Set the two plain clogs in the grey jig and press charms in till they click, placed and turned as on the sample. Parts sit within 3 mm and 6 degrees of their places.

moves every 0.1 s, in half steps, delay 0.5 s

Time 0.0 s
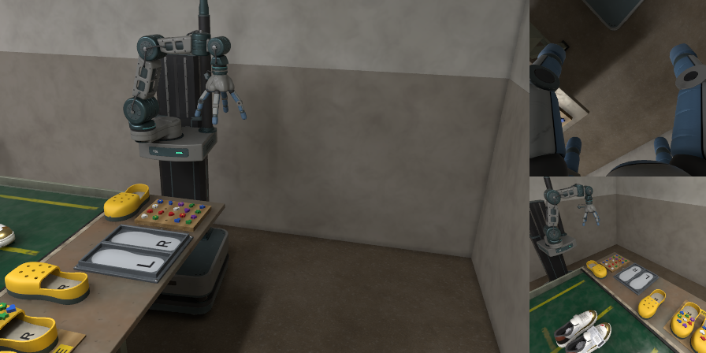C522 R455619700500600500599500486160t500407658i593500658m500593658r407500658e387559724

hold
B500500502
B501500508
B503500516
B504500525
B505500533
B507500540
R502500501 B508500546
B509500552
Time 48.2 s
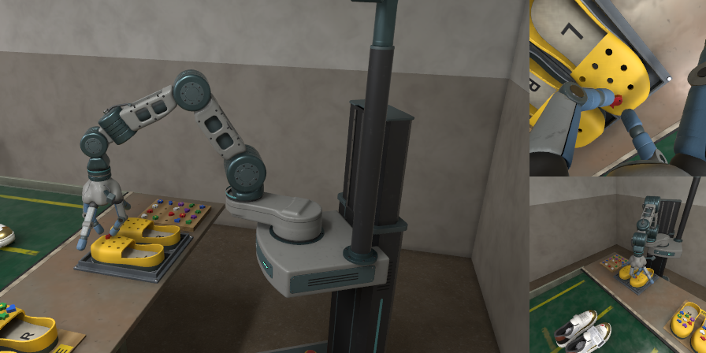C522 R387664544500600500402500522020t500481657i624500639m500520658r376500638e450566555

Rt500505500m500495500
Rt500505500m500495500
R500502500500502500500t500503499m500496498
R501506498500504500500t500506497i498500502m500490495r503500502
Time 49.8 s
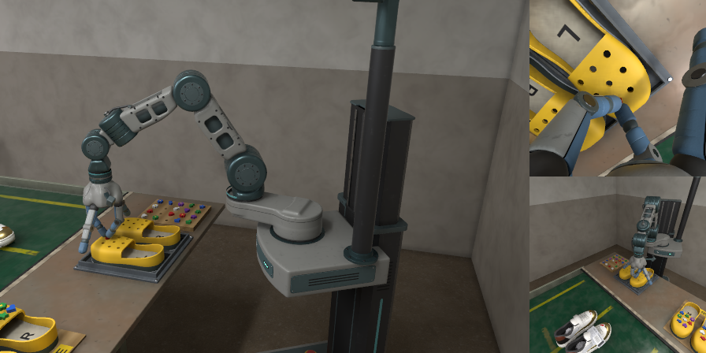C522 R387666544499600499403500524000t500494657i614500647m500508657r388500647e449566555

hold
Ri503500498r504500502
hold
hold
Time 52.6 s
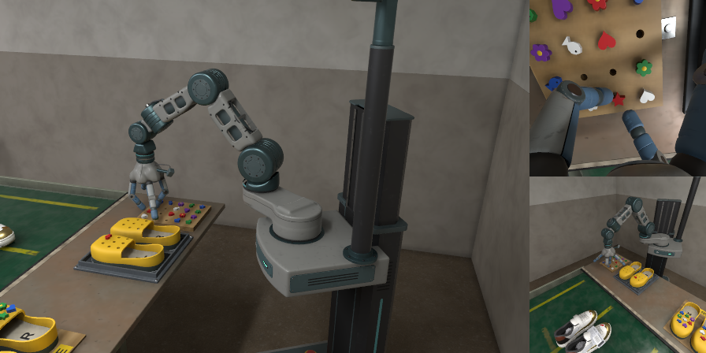C522 R401676611500600500407500464025t500478657i624500638m500522658r376500638e457570591

R500512500
R500508500
hold
hold
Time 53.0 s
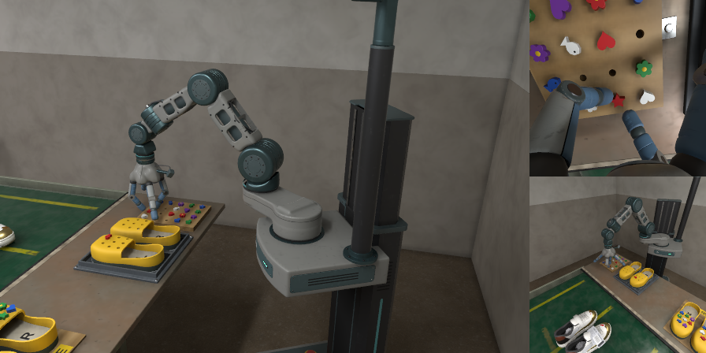C522 R401678611500600500407500464025t500478657i624500638m500522658r376500638e456571591

Rt500504500m500496500
hold
Rt500504500m500495500
Rt500504500m500495500
Rt500501500m500499500
R503504499t500501499i498500502m500498498r502500501
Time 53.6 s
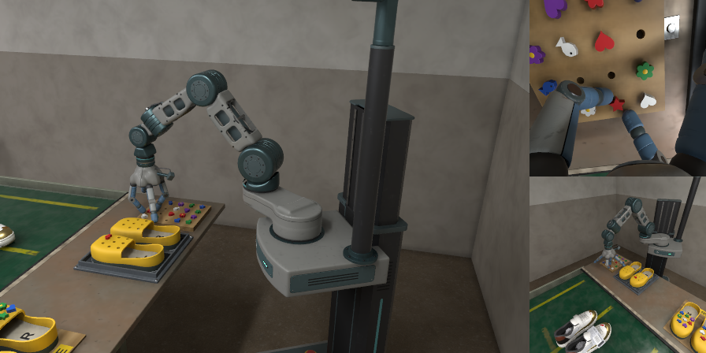C522 R401679611500600500407500464024t500478657i624500638m500522657r376500638e455571591

Ri496500504m500498498r503500502
R503502499i495500504r504500503
R503500499i496500504r503500503
hold
R500498500i498500502r503500502
Ri499500500r503500502
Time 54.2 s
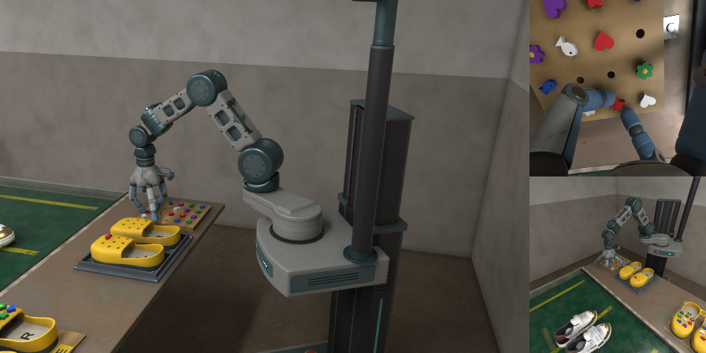C522 R401679611500600500407500464017t500482657i623500639m500519657r377500639e456571591

Ri502500499
Ri501500499
Ri499500501
R498498499i498500501
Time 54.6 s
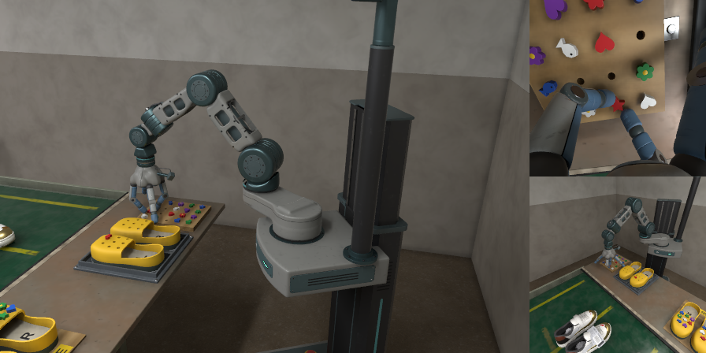C522 R401679611500600500407500464017t500482657i619500643m500519657r380500642e456571591

R498496499
R500492500
R500490500
R500488500
R500474500
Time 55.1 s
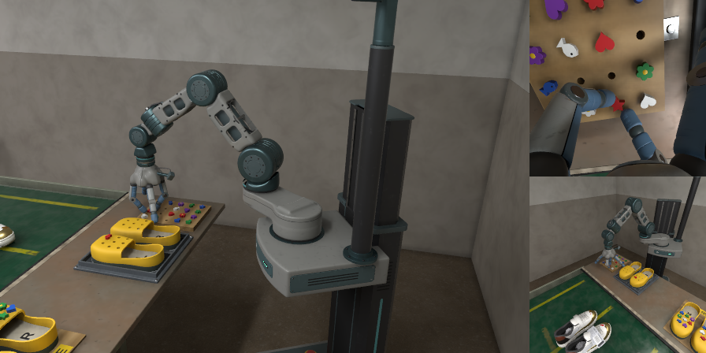C522 R401679611500600500407500464017t500482657i619500643m500519657r383500643e456571591

R499454497
R499428480500490500500
R497414453500476500500
R495438411500462500500
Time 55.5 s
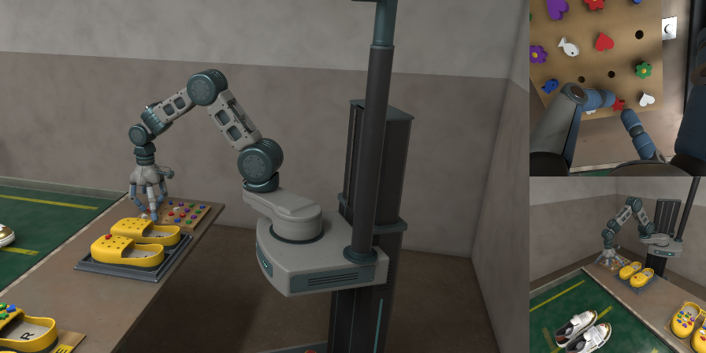C522 R401677611500600500407500464017t500482657i617500643m500519657r383500643e456571591

R493476379499452497500
R490498360499446497500
R491502359498446499500
R494502365500452500500e495498452
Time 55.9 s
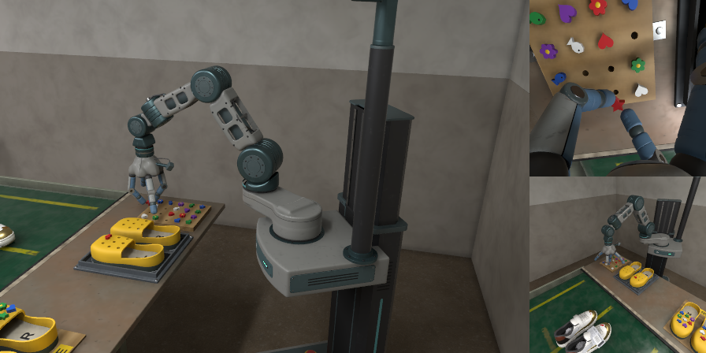C522 R401668609500600500408500461017t500482657i617500643m500519657r383500643e460567589

R494506380500460500500
R495518423498476499500
R498528463498490499500
R501522491i500500501
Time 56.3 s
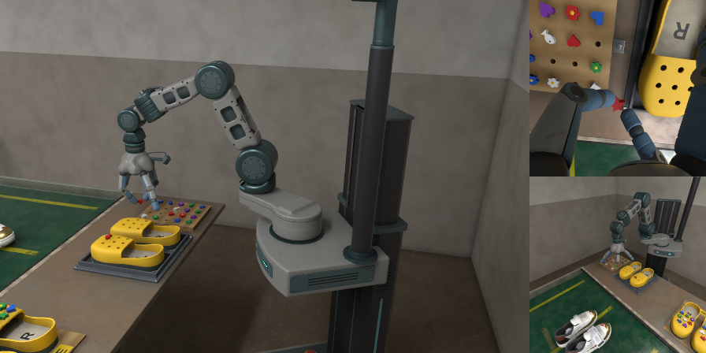C522 R399660586500600500425500434017t500482657i617500643m500519657r383500643e463563578

hold
hold
hold
Ri502500498
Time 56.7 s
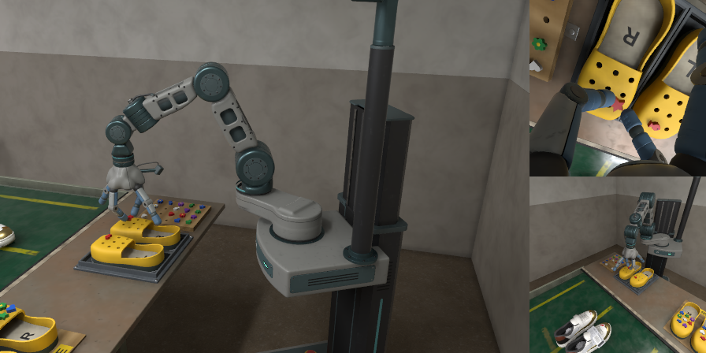C522 R398662562500600500447501415017t500482657i617500643m500519657r383500643e461563569

hold
hold
R499500502500498500500
Ri501500499
